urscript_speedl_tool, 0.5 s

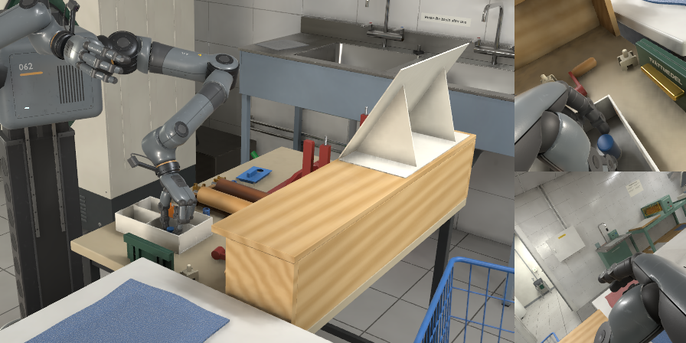R -291 349 1482, 94 33 0, 5 -14 -99, 96, tips 17 -13 122, 29 106 123, 6 107 125, -18 107 121. L -199 794 1561, -16 97 -16, -79 -3 61, 13, tips 16 -26 124, 25 -67 125, 6 -43 70, -13 -41 63. Base. Camera 837, 1 38 93, 100 -2 0

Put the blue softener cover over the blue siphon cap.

speedl(in_tool([0.000, 0.000, 0.000, 0.00, 0.00, 0.00]), a=5) # right
rq_move(0) # right
set_thumb([0.000, 0.000, 0.000]) # right
set_index([0.000, 0.000, 0.000]) # right
set_middle([0.000, 0.000, 0.000]) # right
set_ring([0.000, 0.000, 0.000]) # right
speedl(in_tool([-0.053, 0.019, -0.104, 0.02, -0.01, -0.06]), a=5) # left
rq_move(212) # left
set_thumb([0.001, 0.001, 0.000]) # left
set_index([0.001, 0.000, 0.000]) # left
set_middle([0.000, 0.000, 0.005]) # left
set_ring([0.000, -0.001, 0.003]) # left
set_base([0.000, 0.000, 0.000])
